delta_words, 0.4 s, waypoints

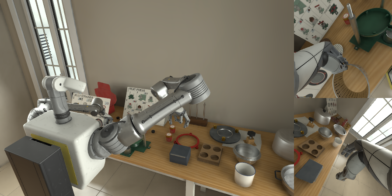R 141 654 1019, 0 100 0, 90 0 -44, 69, tips 12 8 134, 26 93 135, 7 93 135, -11 44 71. L -374 887 1354, -24 94 -23, -68 -33 -65, 0, tips 17 -41 135, 26 -55 136, 6 -57 134, -11 -44 65. Base. Camera 995, -3 43 90, 100 6 0

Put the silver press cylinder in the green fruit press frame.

R right 1 down 1 close 1t500500500i500500500m500499500r500500500 L right 36 up 112 near 3 tipleft 1t501484494i498507497m500506497r500499497 B500500500
